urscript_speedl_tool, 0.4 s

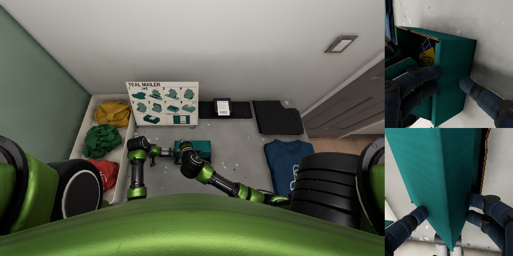R -64 779 218, -27 95 18, 2 19 -98, 45, tips 0 -33 145, 12 30 147, -12 28 146. L -125 844 224, 79 61 2, -61 79 -1, 25, tips 0 22 146, 12 -20 146, -12 -21 146. Base. Head 0 65. Camera 903, 0 90 43, 100 0 0

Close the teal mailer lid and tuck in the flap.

speedl(in_tool([0.013, 0.038, 0.054, 0.15, -0.01, -0.04]), a=5) # right
rq_move(197) # right
set_thumb([0.000, 0.000, 0.000]) # right
set_index([0.000, 0.000, 0.000]) # right
set_middle([0.000, -0.003, 0.001]) # right
speedl(in_tool([-0.001, 0.001, -0.001, 0.00, 0.00, 0.00]), a=5) # left
rq_move(234) # left
set_thumb([0.000, 0.000, 0.000]) # left
set_index([0.000, 0.000, 0.000]) # left
set_middle([0.000, 0.000, 0.000]) # left
set_base([0.000, 0.000, 0.000])
set_head([0.00, 0.00])
